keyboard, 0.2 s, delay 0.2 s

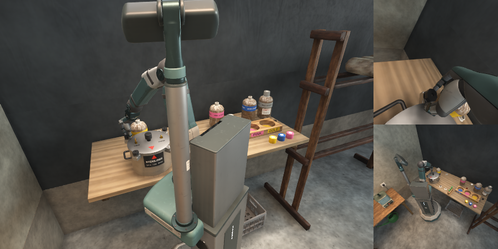R -356 584 1015, 0 100 0, -69 0 72, 21, tips 15 22 125, 15 73 126, 6 43 74. Base. Camera 762, -2 46 89, 100 4 0

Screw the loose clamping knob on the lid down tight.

> x1
